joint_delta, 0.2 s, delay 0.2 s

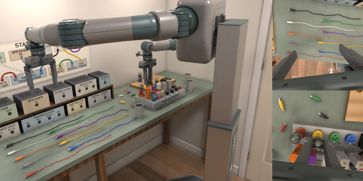R joints 42 45 -65 119 56 -95 82, 469 -227 957, 0 0 -100, -29 -96 0, 32. L joints 91 58 -97 79 -88 84 -160, 653 502 1142, 0 0 -100, 0 -100 0, 128. Torso joints 922. Base. Camera -340 1255 1577, 49 -79 -37, -86 -51 -3

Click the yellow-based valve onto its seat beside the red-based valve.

R490497494486487514488468
